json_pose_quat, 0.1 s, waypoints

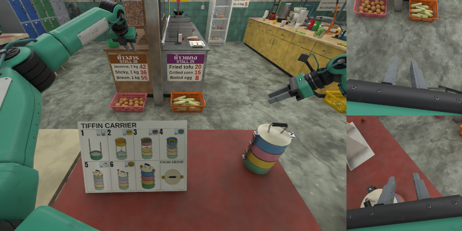R 763 -189 311, 10 69 -72, 99 -15 0, 36. L 841 501 423, 59 12 -80, 20 -98 0, 25. Base. Camera 138 28 643, 73 25 -63, 32 -95 0
{"right": {"position": [0.763, -0.189, 0.311], "rotation": [0.245, -0.701, -0.606, -0.286], "gripper": 0.036}, "left": {"position": [0.841, 0.501, 0.423], "rotation": [0.033, -0.944, -0.095, -0.315], "gripper": 0.025}, "base": [0.000, 0.000, 0.000]}

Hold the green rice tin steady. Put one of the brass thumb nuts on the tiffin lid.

{"right": {"position": [0.762, -0.190, 0.314], "rotation": [0.245, -0.701, -0.606, -0.284]}, "left": {"position": [0.842, 0.501, 0.423], "rotation": [0.042, -0.946, -0.067, -0.314]}, "base": [0.000, 0.001, -0.001]}
